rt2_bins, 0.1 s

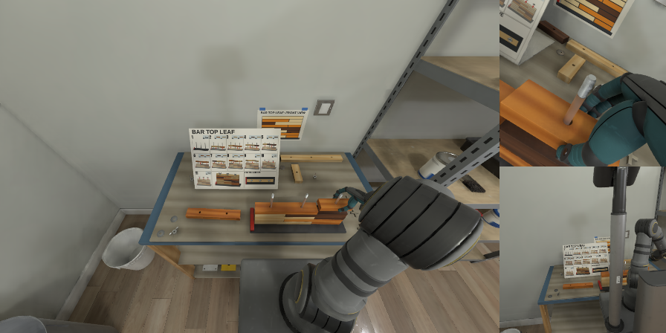R 346 -176 158, 0 36 -93, 100 0 1, 34, tips 12 15 104, 17 62 105, 3 62 105. Base. Head 0 47. Camera 19 158 713, 68 0 -73, 0 -100 0

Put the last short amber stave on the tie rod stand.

0 128 128 124 128 128 128 193 128 128 128 128 128 128 128 128 128 128 128 128 128 128
